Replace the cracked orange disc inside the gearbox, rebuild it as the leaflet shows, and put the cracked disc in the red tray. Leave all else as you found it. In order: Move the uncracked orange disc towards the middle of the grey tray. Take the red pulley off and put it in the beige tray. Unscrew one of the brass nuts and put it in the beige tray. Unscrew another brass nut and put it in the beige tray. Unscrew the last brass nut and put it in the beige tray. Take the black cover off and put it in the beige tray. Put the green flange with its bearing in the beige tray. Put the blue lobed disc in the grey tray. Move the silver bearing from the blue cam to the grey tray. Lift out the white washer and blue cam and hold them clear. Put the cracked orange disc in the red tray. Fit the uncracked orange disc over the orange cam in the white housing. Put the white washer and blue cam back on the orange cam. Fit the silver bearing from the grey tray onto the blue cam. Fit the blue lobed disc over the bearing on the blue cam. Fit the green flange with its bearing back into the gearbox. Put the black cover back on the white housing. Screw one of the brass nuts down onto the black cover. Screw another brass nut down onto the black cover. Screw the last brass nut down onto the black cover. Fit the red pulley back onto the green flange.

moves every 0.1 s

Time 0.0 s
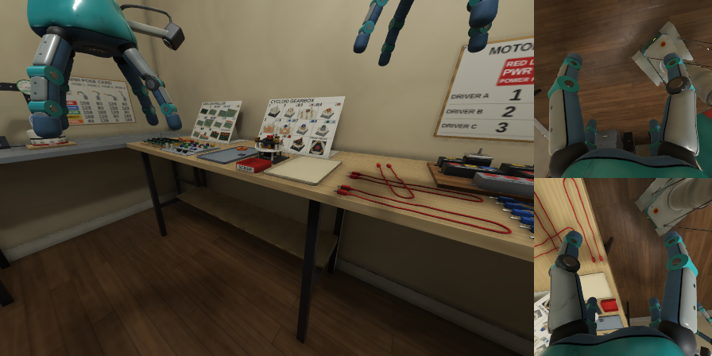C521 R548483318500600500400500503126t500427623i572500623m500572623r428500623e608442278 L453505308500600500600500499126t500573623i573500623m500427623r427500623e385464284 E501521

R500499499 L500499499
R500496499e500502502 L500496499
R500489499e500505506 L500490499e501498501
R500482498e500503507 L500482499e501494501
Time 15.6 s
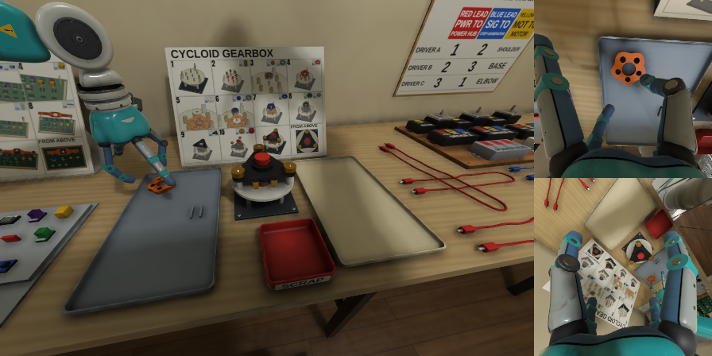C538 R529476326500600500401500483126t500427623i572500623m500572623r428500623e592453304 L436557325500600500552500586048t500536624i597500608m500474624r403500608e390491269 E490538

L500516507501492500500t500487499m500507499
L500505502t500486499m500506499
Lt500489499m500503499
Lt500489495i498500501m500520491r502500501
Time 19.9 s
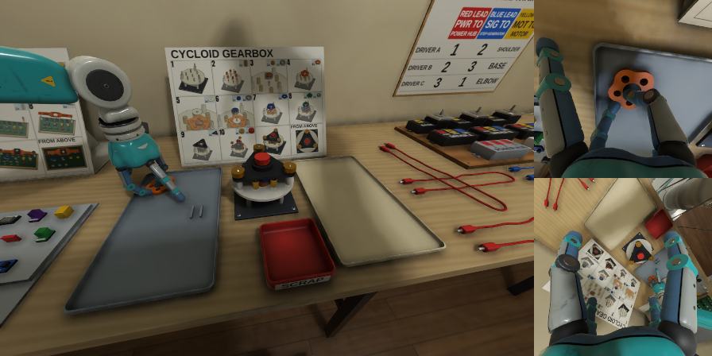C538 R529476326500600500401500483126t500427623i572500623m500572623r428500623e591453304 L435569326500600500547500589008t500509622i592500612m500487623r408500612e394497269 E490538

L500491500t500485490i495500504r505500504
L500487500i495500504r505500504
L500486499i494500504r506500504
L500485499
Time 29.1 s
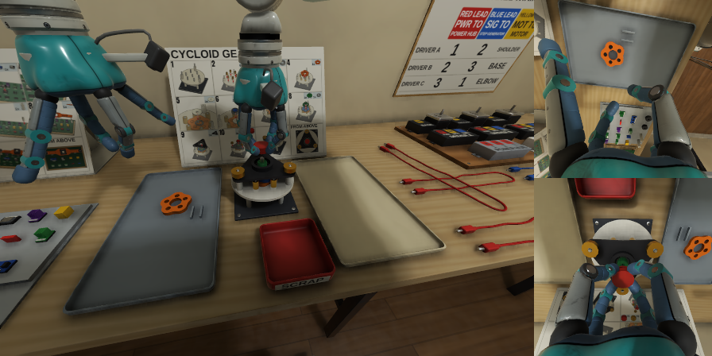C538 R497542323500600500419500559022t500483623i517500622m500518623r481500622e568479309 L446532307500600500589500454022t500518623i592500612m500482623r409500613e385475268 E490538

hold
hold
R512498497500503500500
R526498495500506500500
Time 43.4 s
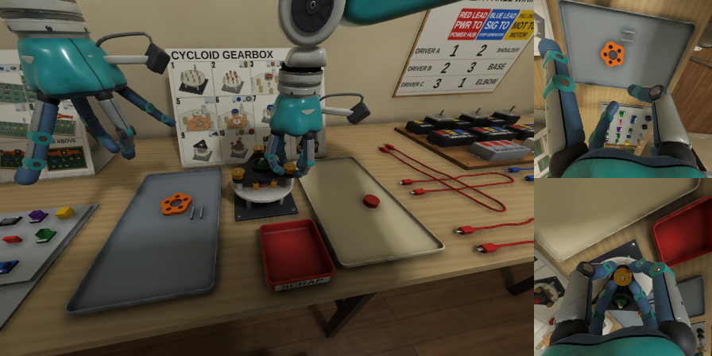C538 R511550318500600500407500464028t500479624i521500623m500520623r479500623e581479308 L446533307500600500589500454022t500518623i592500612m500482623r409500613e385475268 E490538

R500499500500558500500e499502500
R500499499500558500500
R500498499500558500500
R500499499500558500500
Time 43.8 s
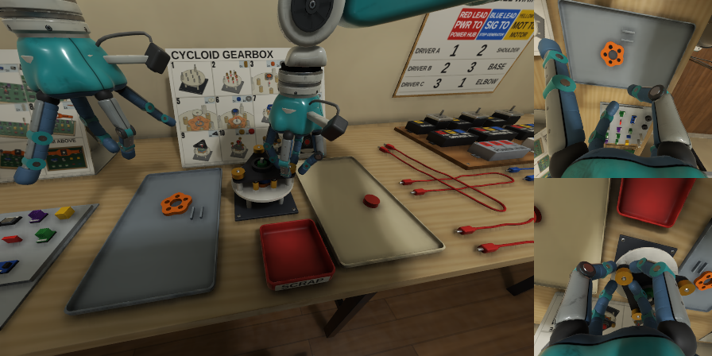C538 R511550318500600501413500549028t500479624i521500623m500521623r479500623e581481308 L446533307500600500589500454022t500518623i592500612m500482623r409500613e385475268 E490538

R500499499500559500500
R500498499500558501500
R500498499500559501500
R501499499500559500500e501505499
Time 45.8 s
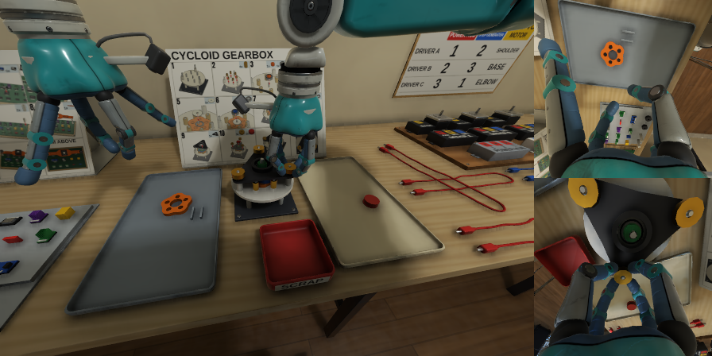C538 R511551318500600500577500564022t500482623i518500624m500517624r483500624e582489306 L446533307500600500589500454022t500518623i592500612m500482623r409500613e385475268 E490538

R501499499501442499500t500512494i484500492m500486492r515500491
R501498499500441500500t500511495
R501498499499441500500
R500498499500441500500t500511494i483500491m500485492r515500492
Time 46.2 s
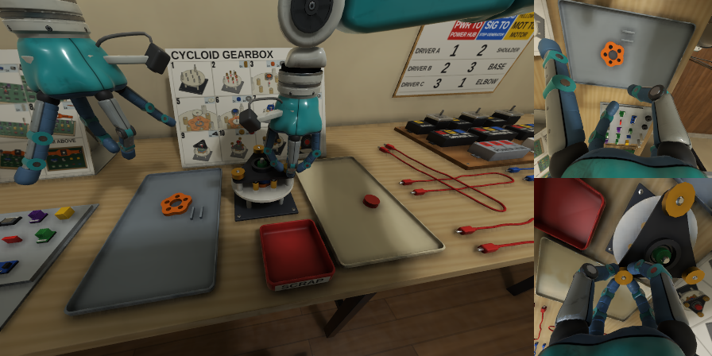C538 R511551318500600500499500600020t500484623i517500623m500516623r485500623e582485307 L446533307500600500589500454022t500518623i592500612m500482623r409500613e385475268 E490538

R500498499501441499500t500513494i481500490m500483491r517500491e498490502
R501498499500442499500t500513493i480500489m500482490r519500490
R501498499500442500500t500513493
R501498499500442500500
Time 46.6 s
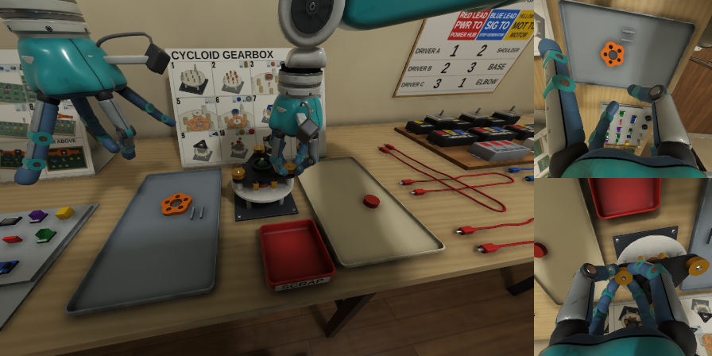C538 R511551318500600500430499571019t500484623i517500623m500516623r485500623e582482307 L446533307500600500589500454022t500518623i592500612m500482623r409500613e385475268 E490538

R501498498500441499500r519500489
R501498498500441499500e499492501
R501498498500442500500
R501498498500442500500
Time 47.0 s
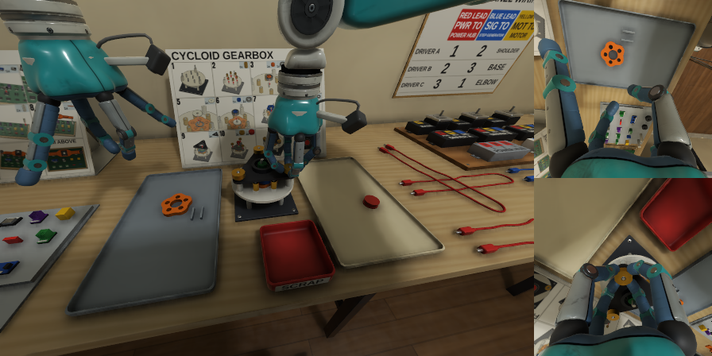C538 R510551318500600500400500490019t500484623i517500623m500517623r484500623e581480308 L446533307500600500589500454022t500518623i592500612m500482623r409500613e385475268 E490538

R501498498500441499500
R501498498501441499500e499493501
R502498498501441500500
R502498498500442500500
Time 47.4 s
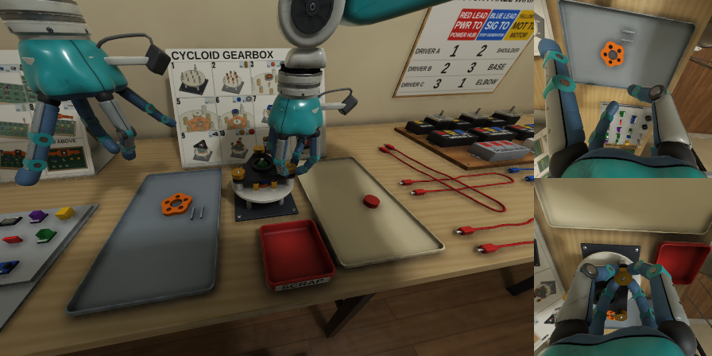C538 R510551318500600501445501417019t500484623i516500623m500517623r484500623e581478308 L446533307500600500589500454022t500518623i592500612m500482623r409500613e385475268 E490538

R502498498500442499500
R502498499500442499500e498493501
R502498499500441499500
R502498499500441500500
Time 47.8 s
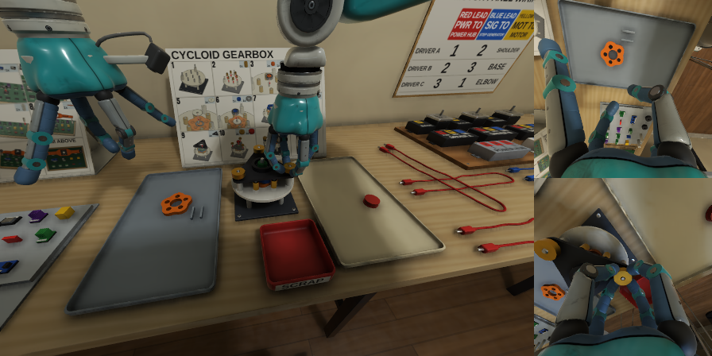C538 R510550318500600500540500408019t500484623i516500623m500516622r484500623e580475308 L446533307500600500589500454022t500518623i592500612m500482623r409500613e385475268 E490538

R502498499500442500500
R502498499501441500500e500496500
R502498499501445499500
R502498499500466499500
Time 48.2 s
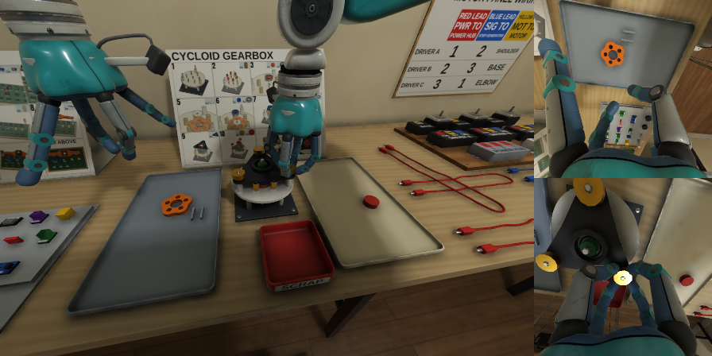C538 R510551318500600501594500466019t500483623i516500623m500516622r484500623e580475308 L446534307500600500589500454022t500518623i592500612m500482623r409500613e385475268 E490538

R502498499500489500500
R502498499500498500500
hold
hold
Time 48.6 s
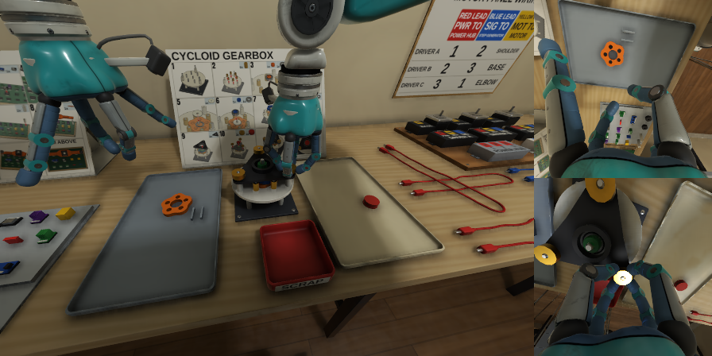C538 R510551318500600500596500471019t500483623i516500623m500516622r484500623e580475308 L446534307500600500589500454022t500518623i592500612m500482623r409500613e385475268 E490538

R501498499500502500500t500510495i486500493m500486493r515500492
R501498499500507500500t500504499i495500498m500495498r505500498
R502498499500526500500t500499500i501500500m500501500r499500500
R501498499500546500500t500498500i502500500m500502500r498500500e501500500
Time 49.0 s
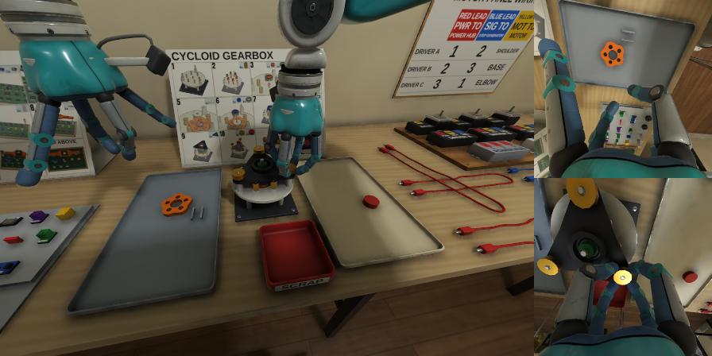C538 R511551318500600500584501446022t500481624i518500623m500517623r482500624e580475308 L446533307500600500589500454022t500518623i592500612m500482623r409500613e385475268 E490538

R501498499500555500500t500497500i503500500m500503500r497500500
R501498500500558500500
R500499500500559500500t500499500i501500500
R500499499500559500500t500500499r500500499
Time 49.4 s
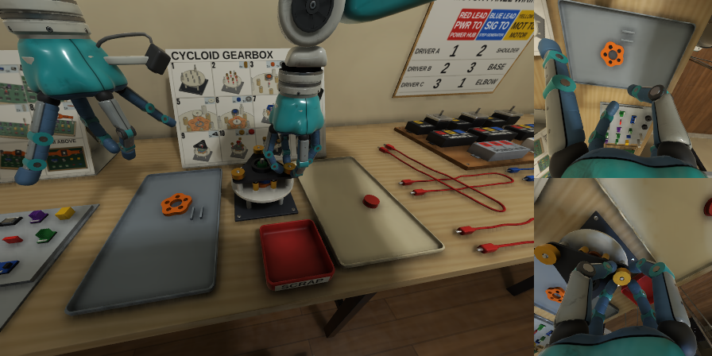C538 R511550318500600501512501401027t500479624i520500623m500519623r480500624e580476308 L446533307500600500589500454022t500518623i592500612m500482623r409500613e385475268 E490538

R500499499500558500500e500502500
R500498499500558500500
R500498499500559500500
R500499499500559500500
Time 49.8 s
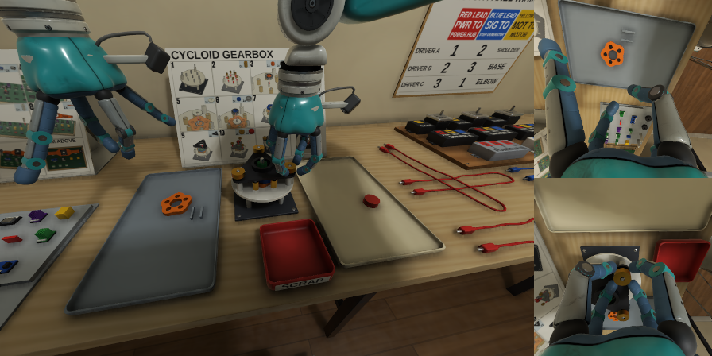C538 R511550318500600500431500428027t500479623i520500623m500520623r480500623e581477308 L446533307500600500589500454022t500518623i592500612m500482623r409500613e385475268 E490538

R500499499500559501500
R500499499500558501500
R500499499500558500500e499501500
R500498499500558500500
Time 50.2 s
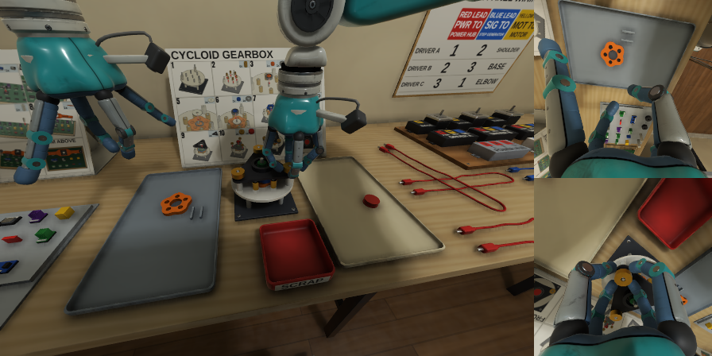C538 R510550318500600501400500507027t500479623i520500623m500520623r480500623e581479308 L446533307500600500589500454022t500518623i592500612m500482623r409500613e385475268 E490538

R500498500500558500500
R501499500500559500500r499500500
R500499499500559500500
R500499498500559501500
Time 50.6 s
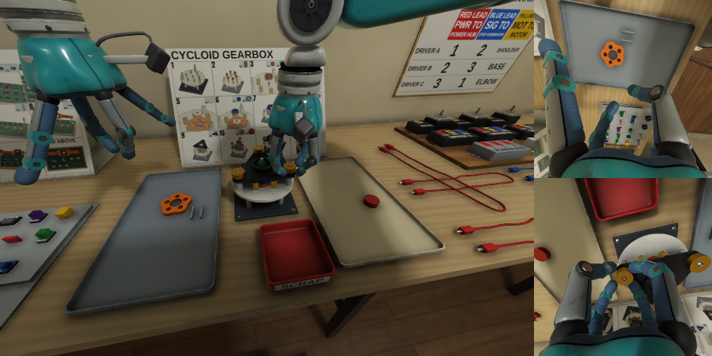C538 R511550318500600500434500575027t500479623i520500623m500520623r479500623e581482308 L446533307500600500589500454022t500518623i592500612m500482623r409500613e385475268 E490538

R500498499500559501500
R501499499500558500500
R500498499500559500500e500504499
R500499499500559500500
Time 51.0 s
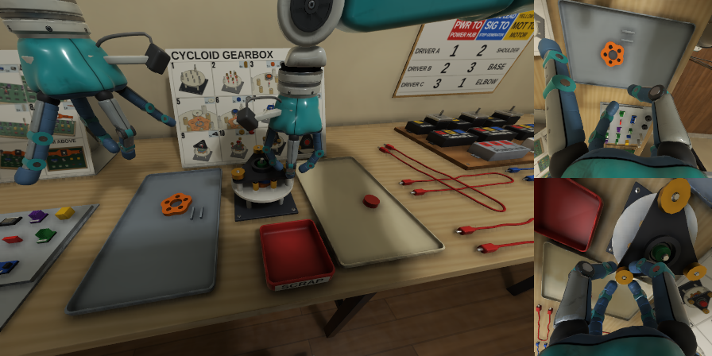C538 R511550318500600500527500596027t500479623i520500623m500520623r479500623e582485307 L446533307500600500589500454022t500518623i592500612m500482623r409500613e385475268 E490538

R500499500500558501500
R500499499500558501500
R500498499500558500500i501500500m500501500
R500498499500555500500e500506499
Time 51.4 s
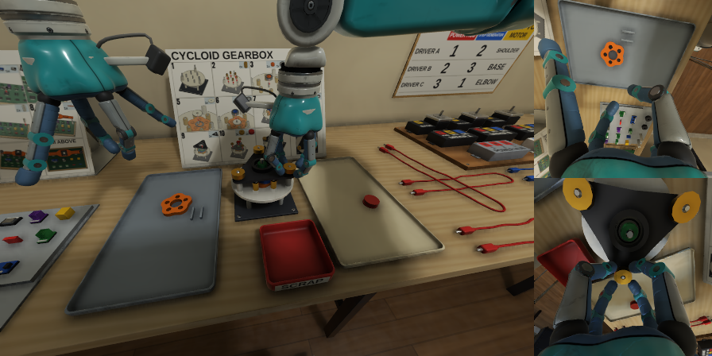C538 R511550318500600500591500541027t500479623i521500623m500520623r479500623e582489306 L446533307500600500589500454022t500518623i592500612m500482623r409500613e385475268 E490538

R500499500500534500500
R500499499500512500500
hold
hold
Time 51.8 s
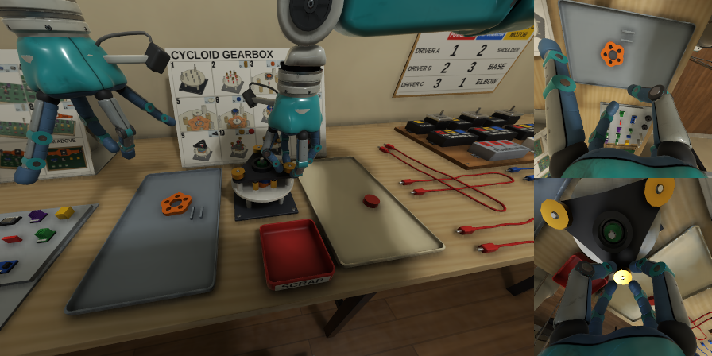C538 R511550318500600500598500521028t500479623i521500623m500521623r479500623e582490306 L446533307500600500589500454022t500518623i592500612m500482623r409500613e385475268 E490538

R500498499501498500500t500503500i496500500m500497500r503500500
R500498499501493500500t500504500i495500500m500496500r504500500
R501499500500475500500i495500500m500496500
R501499499500455499500t500500501i495500500m500496500r504500500
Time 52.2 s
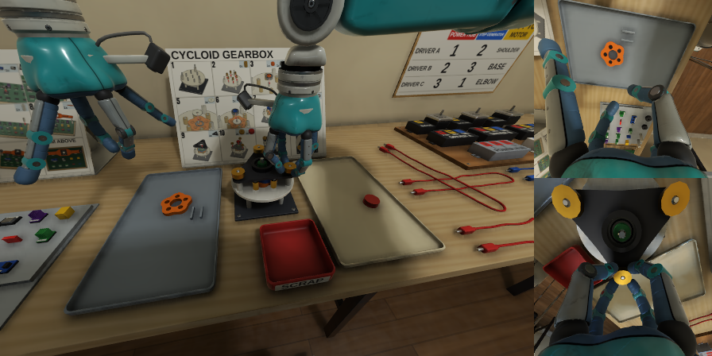C538 R511550318500600501588500547023t500481623i518500624m500518623r482500623e583489306 L446533307500600500589500454022t500518623i592500612m500482623r409500613e385475268 E490538

R501499499500445499500t500499500i500500499m500495500r500500501
R500498499500443500500t500503499i495500498m500497499r503500499e499490502
R500498499500442500500t500509496i487500494m500490495r510500495
R500498498500441500500t500514493i480500489m500484490r517500490
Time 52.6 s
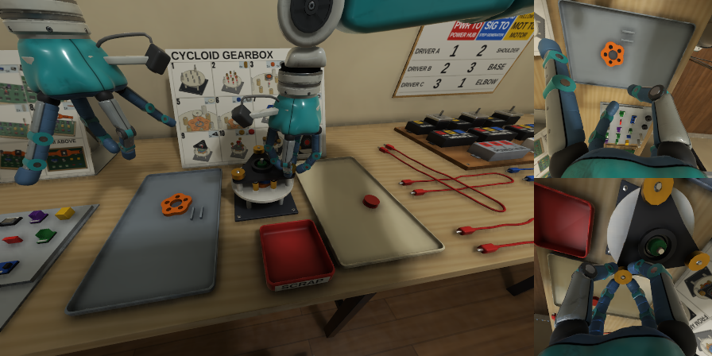C538 R511551318500600501522499598020t500482623i518500624m500516623r484500622e582486307 L446533307500600500589500454022t500518623i592500612m500482623r409500613e385475268 E490538

R500498498500441500500t500512494i481500490m500485491r515500492
R500498498500441499500t500513494i479500489m500483491r515500492e498491502
R500498498500442499500t500513493i478500488m500483490r516500491
R501497498500441500500
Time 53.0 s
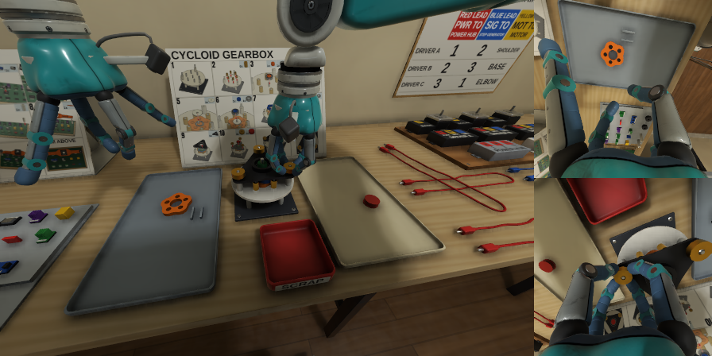C538 R510550318500600501438499579019t500483623i517500623m500516622r485500622e582482307 L446533307500600500589500454022t500518623i592500612m500482623r409500613e385475268 E490538

R501498498500441500500i479500489r516500492
R501498498500441499500e499493501
R501497498500441499500
R502498498500441499500
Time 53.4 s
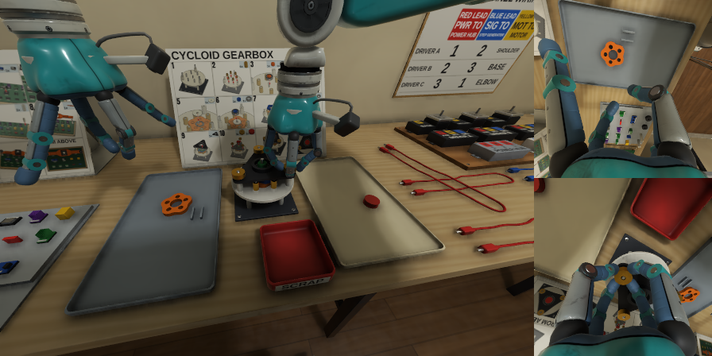C538 R510550318500600500400500501019t500483622i517500623m500516622r484500622e581480308 L446533307500600500589500454022t500518623i592500612m500482623r409500613e385475268 E490538

R502498498500442500500e499493501
R502498498501442500500
R502498498501441499500
R502498499500442499500
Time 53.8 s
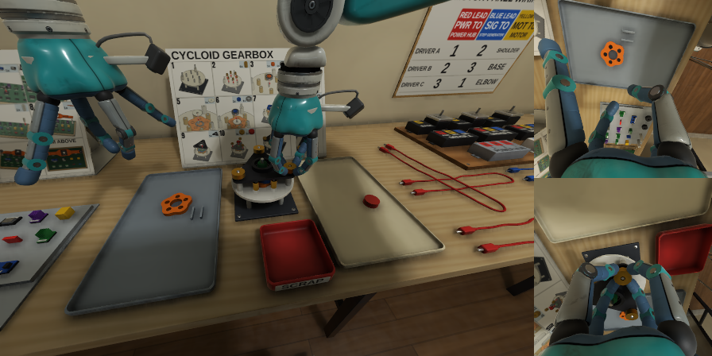C538 R510550318500600501427500431019t500483622i516500623m500516622r484500623e581478308 L446533307500600500589500454022t500518623i592500612m500482623r409500613e385475268 E490538

R502498499500441499500
R502498499500441500500e498492501
R502498499500441500500
R502498499501441500500
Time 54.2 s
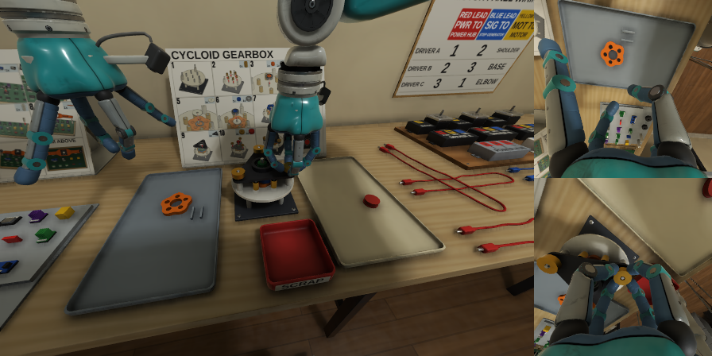C538 R510550318500600500508500400019t500483622i516500623m500516622r484500623e580475308 L446533307500600500589500454022t500518623i592500612m500482623r409500613e385475268 E490538

R502498499501441500500
R502498499500442499500
R501498500500442499500
R501498500501446500500e500495500
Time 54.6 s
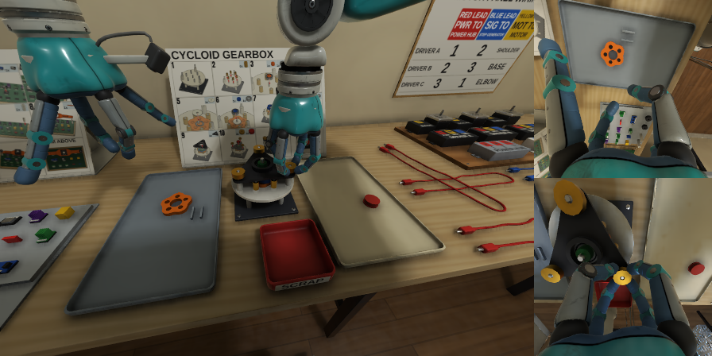C538 R510550318500600500587500451019t500482623i516500623m500515622r484500623e580475308 L446533307500600500589500454022t500518623i592500612m500482623r409500613e385475268 E490538

R501498499501466500500t500511495i483499491m501486493r514500493
R501498499t500509496i486499493m501489495r511499494
R501498499500498500500t500511495i484499492m501487494r513499494
Rt500510496i485499493m501489495r511499495
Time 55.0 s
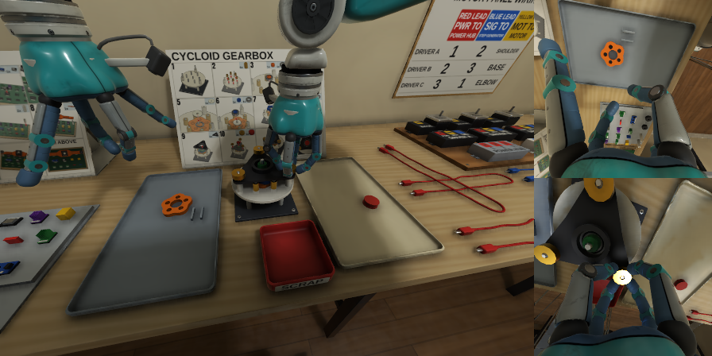C538 R511551318500600501595501470020t500482623i517500623m500515622r484500622e580474308 L446534307500600500589500454022t500518623i592500612m500482623r409500613e385475268 E490538

Rt500511495i484499492m501488494r512499494
Rt500509496i487499494m500490495r510499495
R500498500500502500500t500503499i495500499m500497499r504500499
R500498500500507500500t500499500i501500500m500501500r499500500
R501498499500525500500t500498500i502500500m500502500r498500500
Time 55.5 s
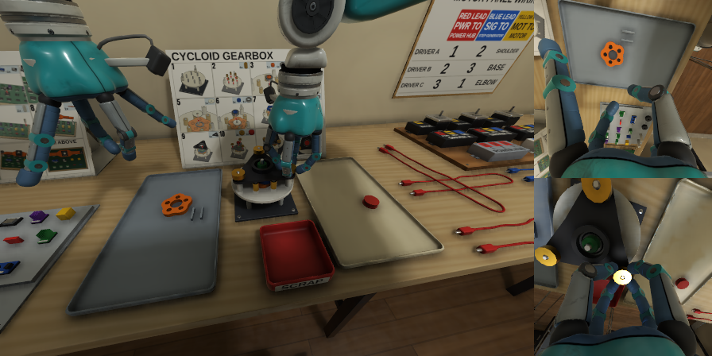C538 R510551318500600501595501468021t500481623i517500624m500516623r483500623e580474309 L446534307500600500589500454022t500518623i592500612m500482623r409500613e385475268 E490538

R501499499500544500500t500498499i502500499m500502499r498500499
R500499499500554500500
R500498499500558500500t500499500m500501500e500502500
R500498500500559500500
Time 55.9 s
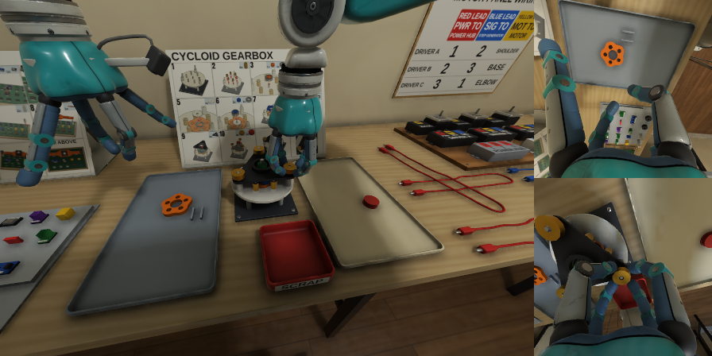C538 R511550318500600501545501411026t500479623i519500623m500518622r480500622e580475308 L446534307500600500589500454022t500518623i592500612m500482623r409500613e385475268 E490538

R500499500500559500500t500501500
R500499499500558500500t500501500r501500500
R500499499500558500500e500502500
R500498499500559501500
